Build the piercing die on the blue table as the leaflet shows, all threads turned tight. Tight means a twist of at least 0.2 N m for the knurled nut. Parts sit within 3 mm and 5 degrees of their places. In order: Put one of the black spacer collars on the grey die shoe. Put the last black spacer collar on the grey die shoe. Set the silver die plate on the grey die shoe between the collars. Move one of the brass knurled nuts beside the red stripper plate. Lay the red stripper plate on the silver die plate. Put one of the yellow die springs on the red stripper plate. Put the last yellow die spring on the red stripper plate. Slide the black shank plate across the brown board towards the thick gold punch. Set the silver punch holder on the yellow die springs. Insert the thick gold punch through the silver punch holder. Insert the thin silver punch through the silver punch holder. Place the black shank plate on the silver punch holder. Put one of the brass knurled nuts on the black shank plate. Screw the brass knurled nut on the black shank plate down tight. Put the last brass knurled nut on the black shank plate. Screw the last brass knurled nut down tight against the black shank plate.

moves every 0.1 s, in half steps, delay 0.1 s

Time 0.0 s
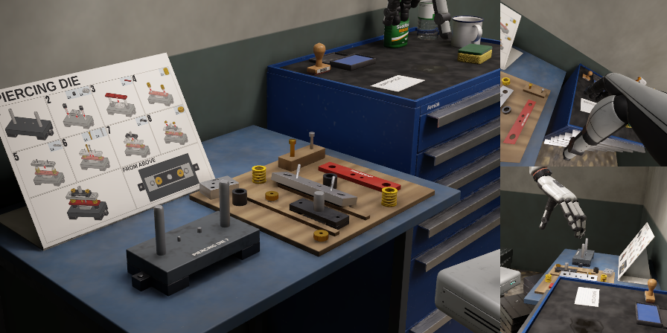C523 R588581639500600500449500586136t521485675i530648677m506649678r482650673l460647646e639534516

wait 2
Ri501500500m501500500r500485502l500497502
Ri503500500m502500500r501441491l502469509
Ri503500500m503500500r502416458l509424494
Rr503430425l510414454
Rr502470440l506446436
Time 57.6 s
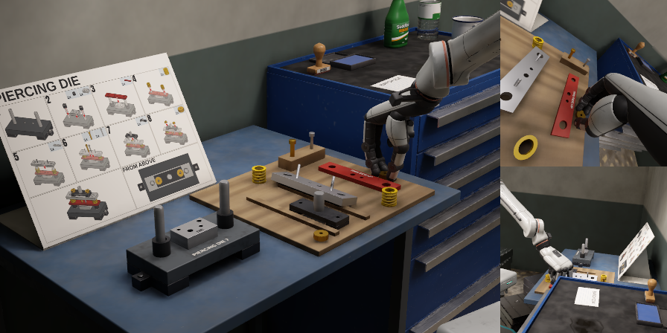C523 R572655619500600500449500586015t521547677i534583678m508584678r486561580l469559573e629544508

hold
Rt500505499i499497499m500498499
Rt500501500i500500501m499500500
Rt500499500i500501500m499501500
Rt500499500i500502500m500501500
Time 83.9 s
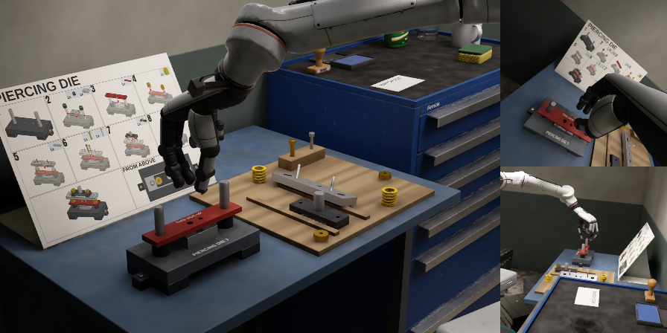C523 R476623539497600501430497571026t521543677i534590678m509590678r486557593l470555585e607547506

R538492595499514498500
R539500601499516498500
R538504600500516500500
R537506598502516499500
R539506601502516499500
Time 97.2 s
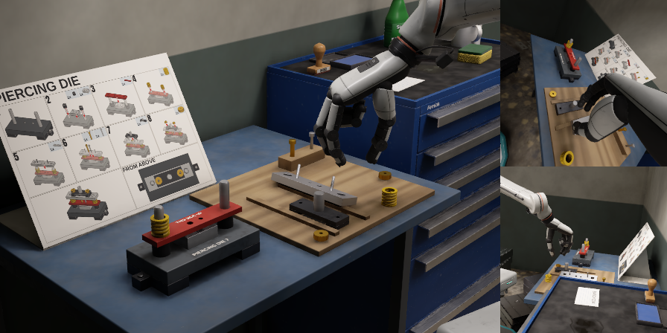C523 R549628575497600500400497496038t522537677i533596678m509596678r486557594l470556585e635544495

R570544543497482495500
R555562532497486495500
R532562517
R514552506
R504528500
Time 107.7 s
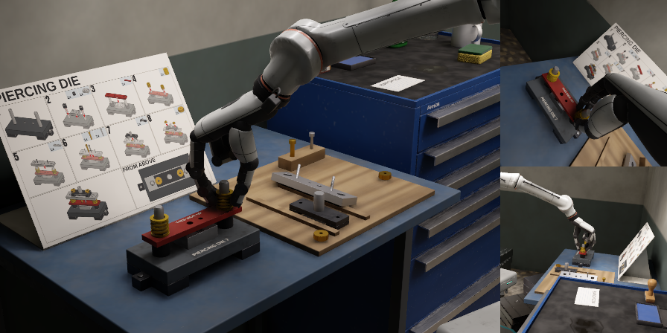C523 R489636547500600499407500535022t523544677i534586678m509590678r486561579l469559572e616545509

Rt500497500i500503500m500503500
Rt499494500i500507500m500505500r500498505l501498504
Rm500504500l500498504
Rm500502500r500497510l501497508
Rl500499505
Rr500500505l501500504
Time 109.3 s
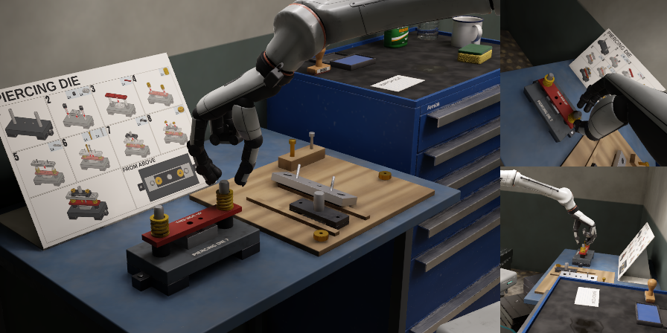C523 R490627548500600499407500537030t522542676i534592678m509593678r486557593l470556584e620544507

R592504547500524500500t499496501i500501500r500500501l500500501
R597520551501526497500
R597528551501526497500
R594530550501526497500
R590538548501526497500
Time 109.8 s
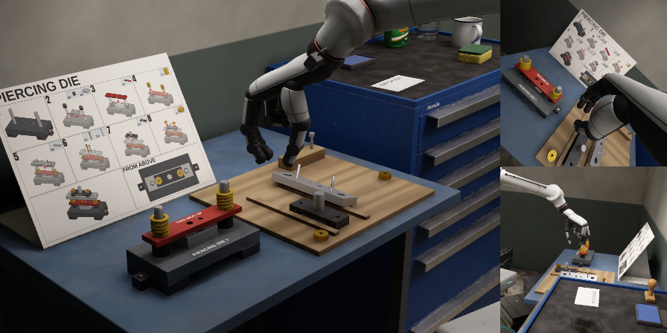C523 R514623561499600499418499557029t521542676i534592678m509592678r486557594l470556584e636544501

R583552542501524497500
R561558531501518497500
R533556516503510496500
R513544507
hold
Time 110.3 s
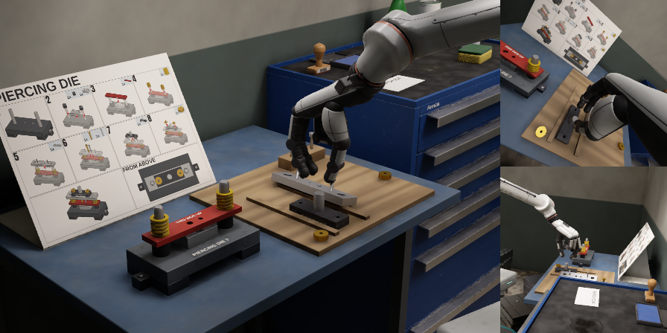C523 R532636571499600499430500571029t521541676i534592678m509592678r486557594l470556584e642545496

R502504499
R502500499500500500500
hold
hold
R500516500
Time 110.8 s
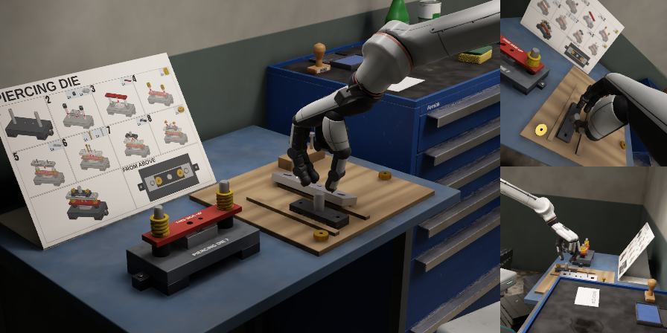C523 R532639571500600500430500571029t521541676i534592678m509592678r486557594l470556584e641545496

R500532500
R500538500
R501530502
R503518501
hold
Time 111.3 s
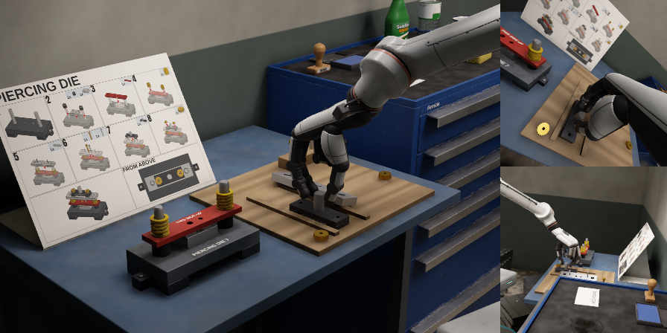C523 R532647572500600500430500571029t521541676i534592678m509592678r486557594l470556584e639544498

hold
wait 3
Rt500505500i500496500m500495500
Rt500510500i500490500m500490500
Rt501502500i500500501m500499500
Rt501507498i499498499m500498499r500501497l500500498
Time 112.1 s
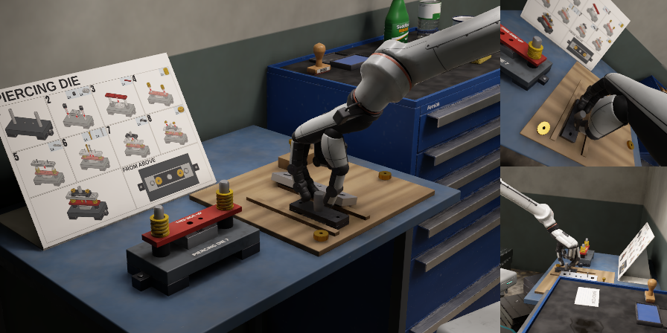C523 R532647572500600500430500571020t521546676i534588678m509587678r486557594l470556584e639544498

Rt501512497i499496499m500496498r500500496l501500496
Rt501515496i499492498m500492498r500500496l501501496
Rr500500496l501501496
Ri499494498m500495498r500500496l501501497
Rr500501496l500501497
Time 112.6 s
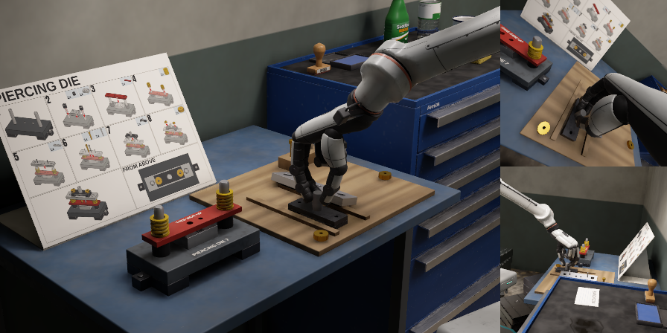C523 R532647571500600500430500571011t522552675i533584677m509584677r486557589l470557580e639544498

Rr500501496l500501497
Rt501511497r500501496l500501497
hold
Rr499501497l500501497
R499498503
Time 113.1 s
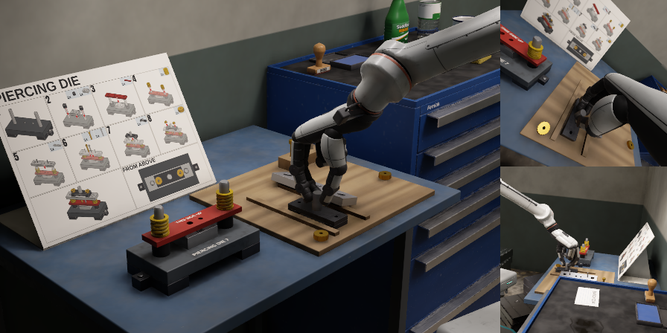C523 R532647572500600500430500571010t522552675i533584677m509584677r486558583l470558575e639544498

R497498506m500495498r499502498l500501498
R491498514
R484498522
R481500528r500502499
R480500531
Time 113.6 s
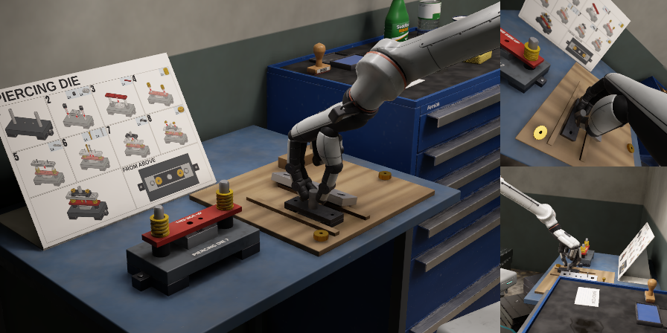C523 R530647574500600500430500571010t522552676i533584677m509583677r485560580l469559573e636544500

R480500531
R478500532
R477498530
R477498530
R478500532
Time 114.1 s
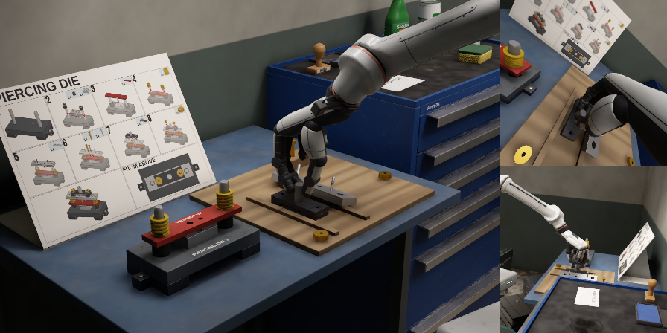C523 R524647582500600499430501571010t522552676i533584677m509583677r486561580l469559572e627544506

R479500533
R480498531
R479498529
R477500530
R478498532
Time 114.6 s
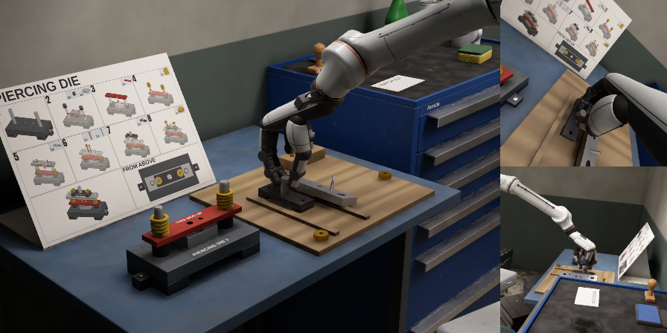C523 R517647591500600499430501571010t522552676i533584677m509583677r486561580l469559572e620545512

R478498532
R478500532
R480498531
R480498531
R478498532
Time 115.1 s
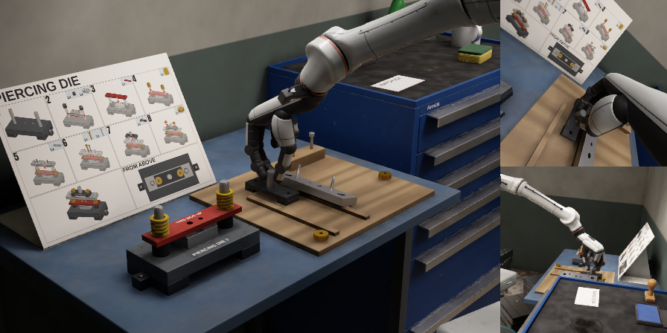C523 R511647600500600500430501571010t522552676i533584677m509583677r486561580l469559572e612547519

R477498530
R479498529
R483498527
R485500524
R490498516
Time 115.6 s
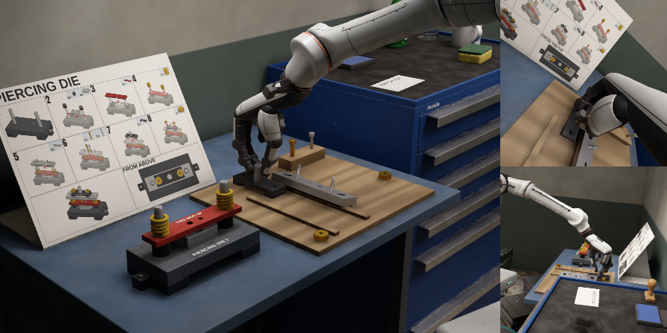C523 R505647607500600500430501571010t522552676i533584677m509583677r486561580l469559572e606550525

R496498509
hold
hold
hold
hold
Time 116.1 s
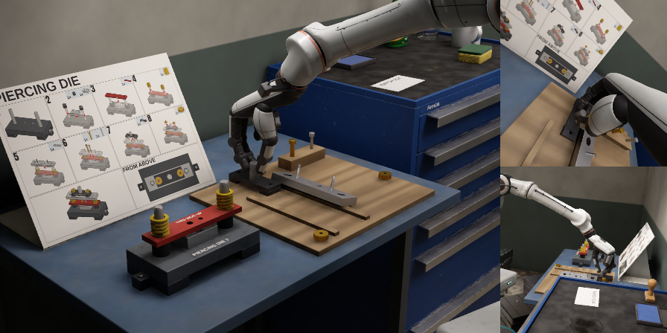C523 R502647610500600500430500571010t522552676i533584677m509583677r486561580l469559572e604551526

hold
hold
R503498496
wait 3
R502498499t500506498i500498499m500498499
Rt500501500i500499500m500499500
Rt500499500i500501500m500501500
Rt500498500i500502500m500502500
Rt500498500i500502500m500503500
Rt500498500i500503500m500503500
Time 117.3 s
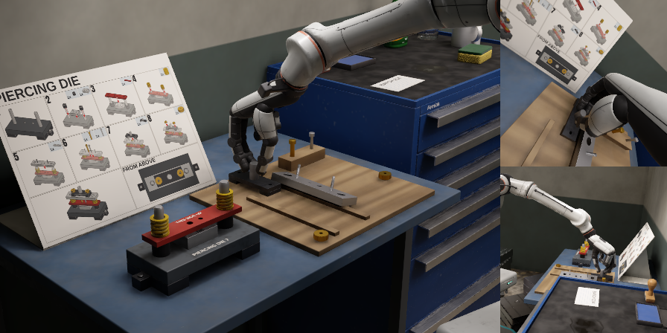C523 R502647610500600500430500571013t522550676i533585677m509584677r486561580l469559572e604551526

Rt500493500i500506500m500506500r500497504l501498504
Rt500493500i500504500r500498504l500498504
Ri500503501m500504501r500497509l501497508
Rt500497501l500499505
R502494499r500500505l500500504
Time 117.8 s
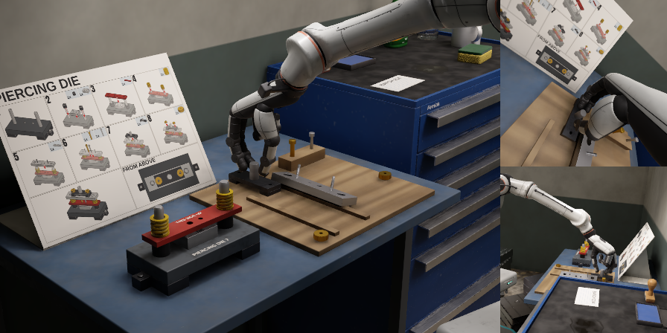C523 R502647610500600500430500571028t522542676i534591678m509592677r486559585l469557577e604551526

R502486499r500500503l501500502
R502476499r500500503l501500502
R502468499r500500503l501500502
R504472498r500500502l500500502
Rr500499502
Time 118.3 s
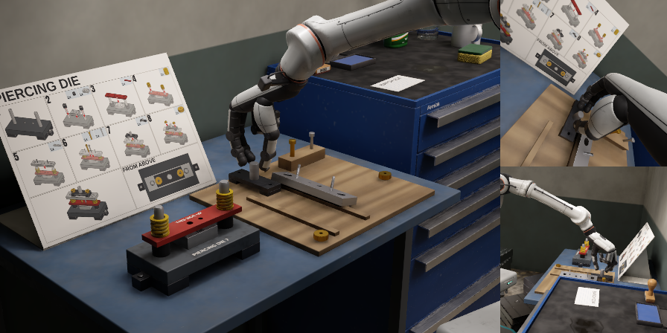C523 R502643610500600500430500571030t522541677i534592678m509592678r486558592l470556583e605550525

R503496501l501499501
Rl501499501
hold
R505488497500496500500t500495500i500505500m500505500
R511466494500486500500t500490500i500511500m500510500
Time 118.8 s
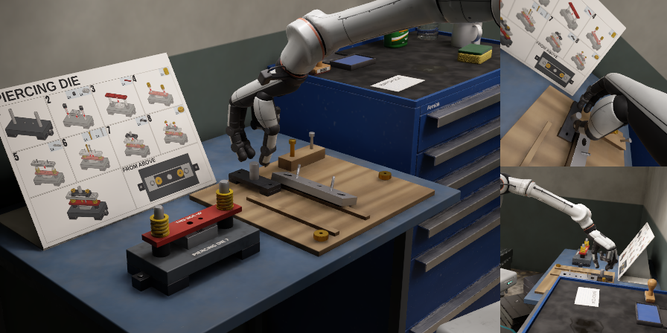C523 R502642610500600500430500571030t522541677i534592678m509592678r486557594l470555585e605550525

R519456493500474500500t500487500i500513500m500513500
R527466491498464501500
R531480491498456501500
R534490487498452501500
R536496486498452501500
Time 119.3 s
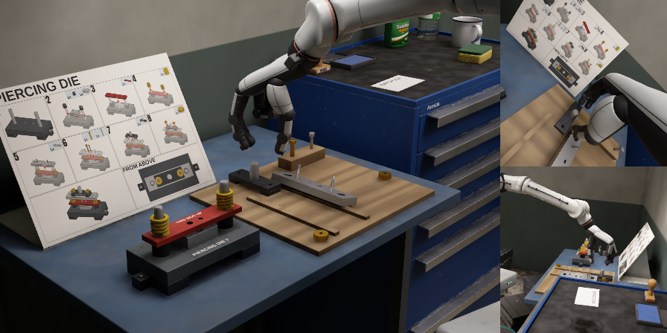C523 R507634608500600500413500550057t521528677i534605678m509606678r486557594l470555585e610549524

R538500487498450501500
R542500485498446501500
R544502484498442501500
R544502484497440499500
R545504483497438499500
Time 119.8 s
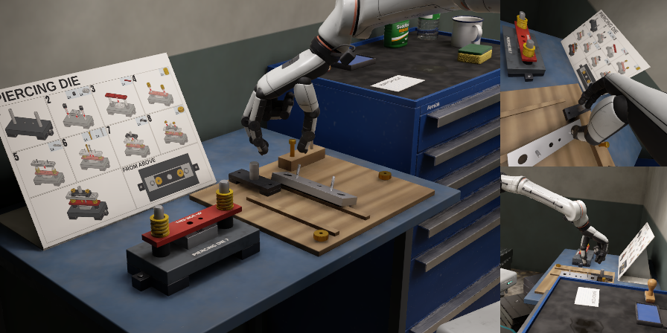C523 R516634605500600501400500507057t521527677i534606678m509606678r486557594l470555585e612549527

R545508483496438500500
R544514484496438497500
R540524486496440497500
R532534488496444497500
R523542492496460497500
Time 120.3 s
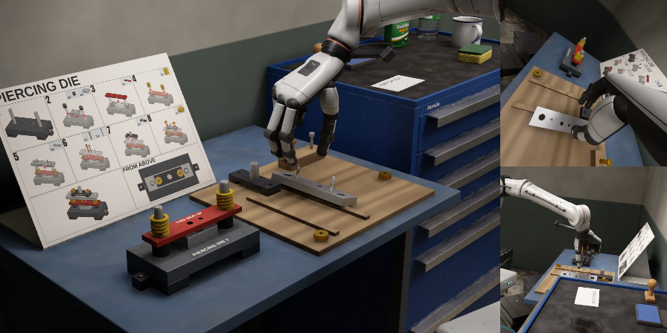C523 R529637600499600501416500446057t521527677i534606678m509606678r486557594l470555585e609553536

R512542494496478497500
R507524496
hold
R502498499
hold
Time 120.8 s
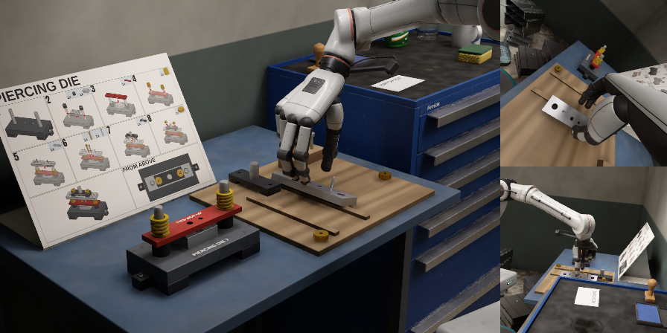C523 R532645599499600500429499430057t521527677i534606678m509606678r486557594l470555585e606556542

hold
R503512501502500499500
R503526501
R502532499502500499500
R502526499
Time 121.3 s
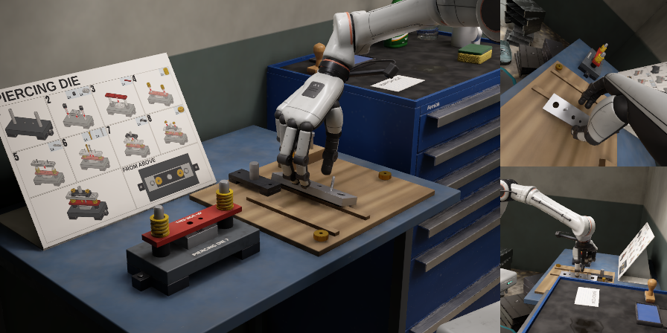C523 R532649599500600500429500430057t521527677i534606678m509606678r486557594l470555585e606556542

R502514499
hold
hold
R510496506
R518498513
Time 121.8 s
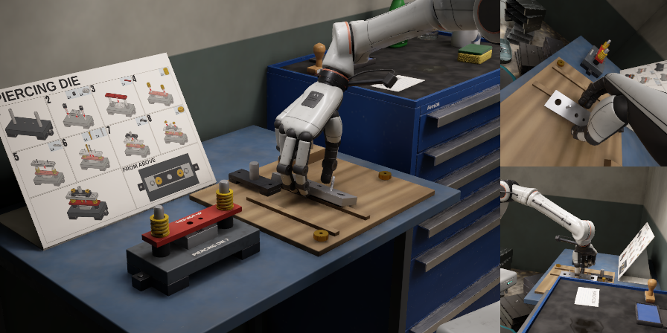C523 R532652599501600501429501430057t521527677i534606678m509606678r486557594l470555585e605557543

R521498518
R521498518
R524498519
R523500518m500498500
R521500518i500497499
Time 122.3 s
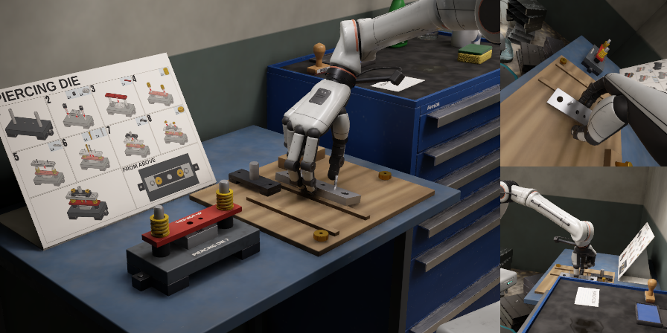C523 R536652603500600501429501430059t521527677i534608678m509608678r486557594l470555585e606558545

R521500518m500498500
R524502519
R523502518m500495499
R514500510m500493499
R503496501m500492499
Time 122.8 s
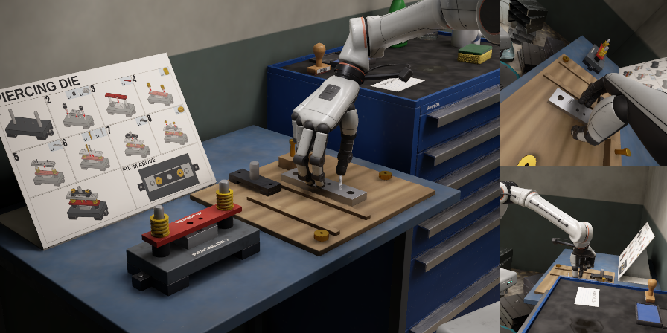C523 R541652608499600500429500430061t521527677i534607678m509611679r486557594l470555585e608559548

Ri500498500
R501496497i500500501m499494498
hold
Ri500501500
R502496499t500502500i500498500m500498500
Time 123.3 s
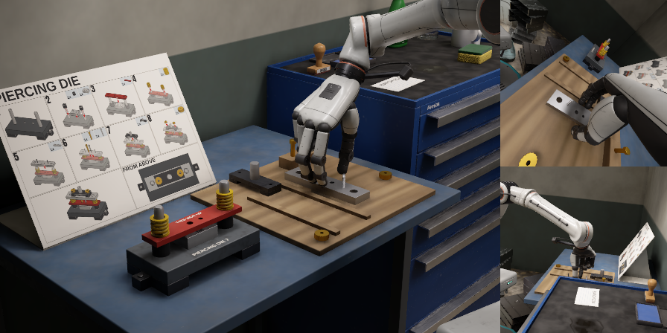C523 R541651609500600501429501430056t521527677i534605678m508603677r486557594l470555585e608558547

R504480495t500504499i500497499m501500500r500500499
R510464488t500502500i500498500m501502501
R524460467
R538468444498500501500
R546484433
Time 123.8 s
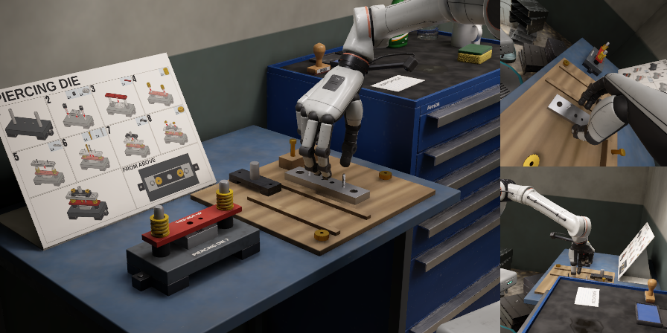C523 R544645605500600501429501430053t522529677i534603678m509603677r486557594l470555585e610555543

R545504436
R531522457
R516532478
R506524495
hold
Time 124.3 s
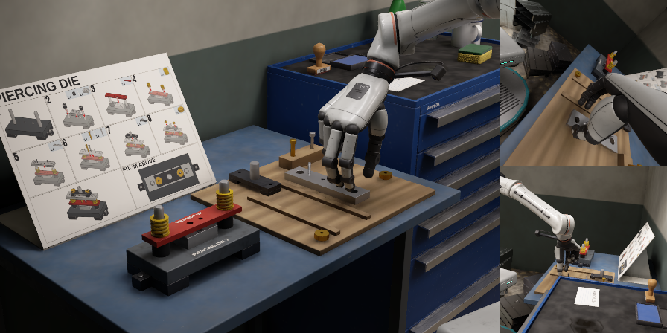C523 R553648592500600501429500430053t521529677i534603678m509604678r486557594l470555585e617549531

hold
hold
R502512499
R503526501498498501500
R503530501
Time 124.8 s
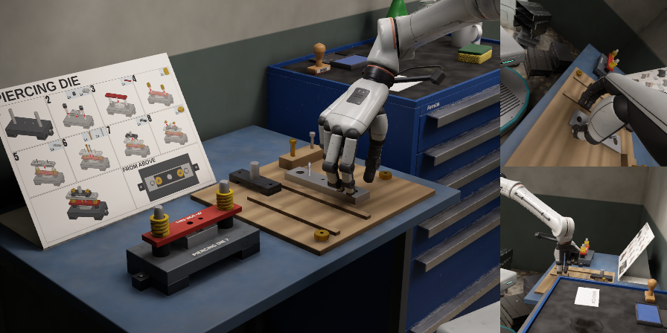C523 R553649592500600500429500430053t521529677i534603678m509604678r486557594l470555585e616550532

R503524501500500500500
R502512499
hold
hold
Rt500506500i500495500m500496500
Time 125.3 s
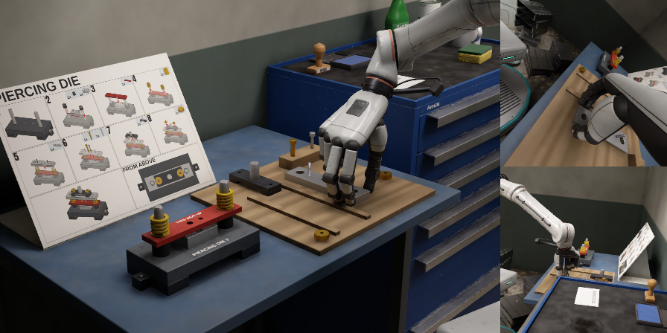C523 R553655593500600500429500429053t522529677i534603678m509604678r486557594l470555585e615551535

hold
Ri500495500m500495501
Rt500501500i500499500m500496501
Rt500502500i500499500m499500500
Rt501515497i499493499m499495498r500501498l500501498
Rt502529492i498486496m499489495r500500496l501500496
Rt503538488i498481495m500483494r500500496l501501496
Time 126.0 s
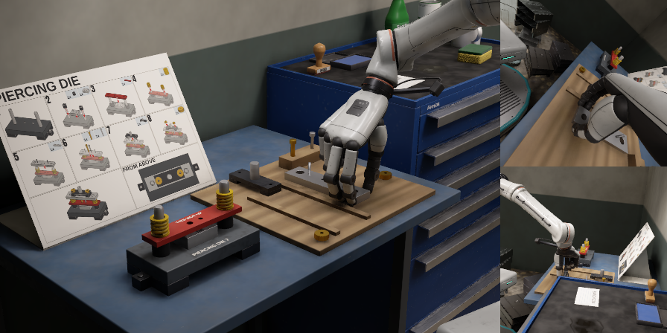C523 R553655593500600500429500429046t522532677i534599678m509599678r486557593l470555584e615551535

Rr500500496l501501496
Ri498481495m500483494r500500496l501501496
Rm499483494r500501496
Rr500501496l500501497
Rr500501496l500501497
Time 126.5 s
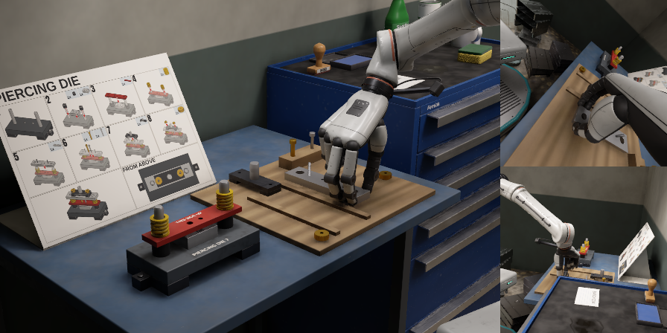C523 R553655593500600500429500429042t522535677i534598678m509598678r486557586l470557578e615551535

hold
Rr499501497l500501497
R499500498
Rr499502498
hold
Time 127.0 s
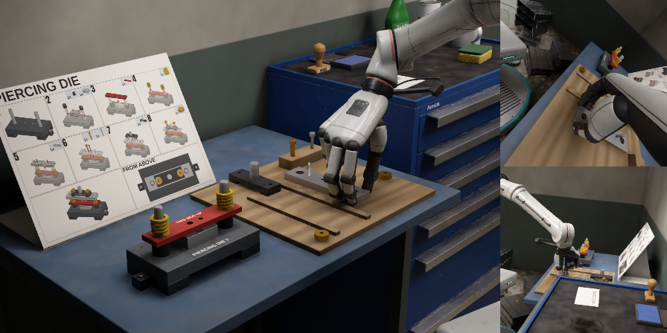C523 R553655593500600500429500429042t522535677i534598678m509598678r486558581l469559573e615551535

R500500500
Rr500502499l500501499
hold
R500496500497500499500
R498490501496500497500
R497480504492500493500
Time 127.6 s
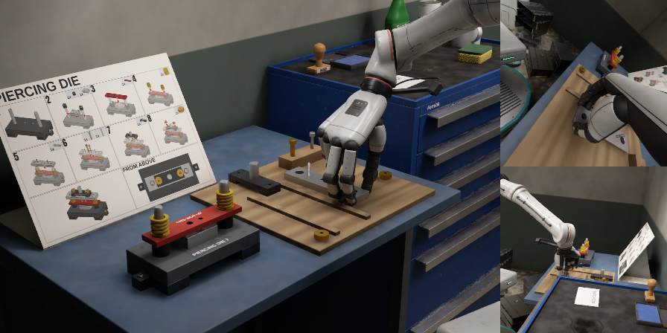C523 R553655593501600499429500429041t522535677i534598678m509598678r486561580l469560572e615551535

R496470505490500489500
R495466507487500489500
R493464508485500485500
R491466509485500485500
R489462510484500486500
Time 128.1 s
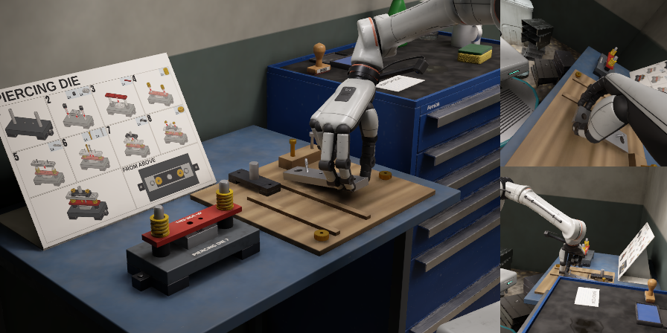C523 R552648594513598488429500429041t521535677i534598678m509598678r486561580l469560572e611554541

R489464510484500486500
R491472509487500489500
R498482501493500490500
R507488492495500496500
R520490478496500497500
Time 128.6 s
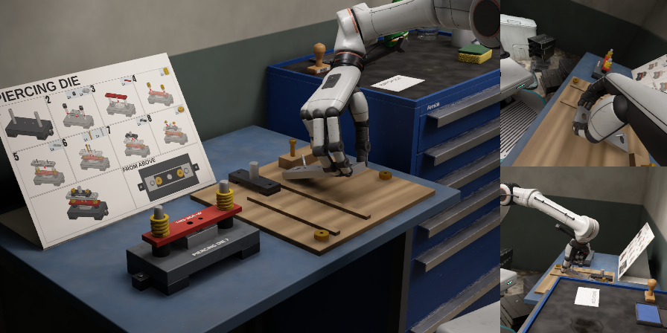C523 R551641595523595477429500429041t521535677i534598678m509598678r486561580l469560572e605560549

R533490467
R540492459
R540494456
R535494455497506499500
R525494458497510499500
